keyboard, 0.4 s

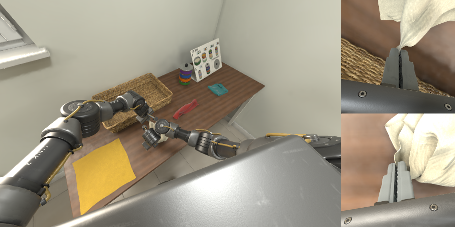R -129 756 306, -15 96 23, 69 -6 72, 2. L -159 705 465, 3 96 28, -66 23 -72, 2. Base. Camera 786, 0 81 59, 100 0 0

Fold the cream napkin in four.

R> d7 r16 s4 i8 q9 j8 L> a6 r14 i1 q3 j1
